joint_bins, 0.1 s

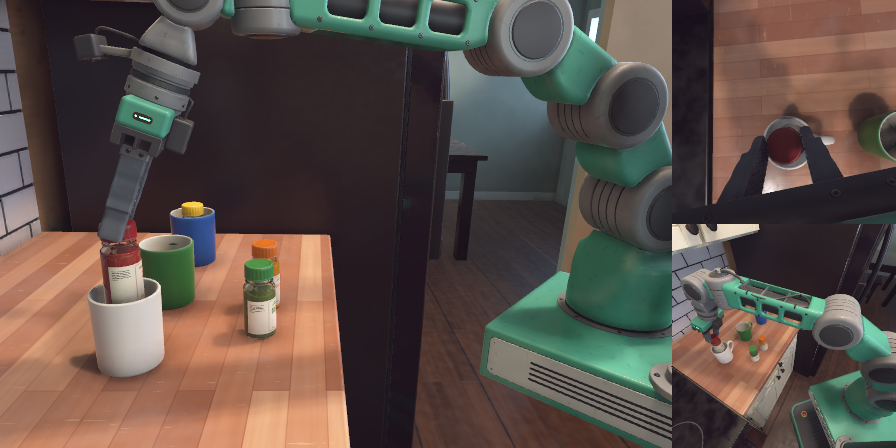R joints -54 32 14 45 -1 67 1, 461 558 1089, 20 29 -93, 81 -58 0, 38. Torso joints 507. Camera -81 787 1257, 64 -71 -29, -74 -68 3

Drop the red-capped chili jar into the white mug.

128 127 132 133 128 120 128 64 128
